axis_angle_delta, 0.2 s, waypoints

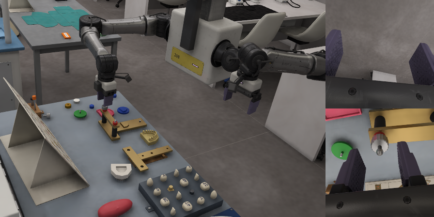R 508 -63 133, 0 0 -100, 12 99 0, 46. L 333 474 346, 0 0 -100, 0 -100 0, 94. Base. Camera 1318 1039 948, -63 -58 -52, -73 67 13

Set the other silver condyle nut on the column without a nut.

right position: 0.5 -0.5 1.3; rotation: 0.04 0.04 1.00 8.5
left position: 0.0 0.0 0.0
base: 0.0 0.0 0.0
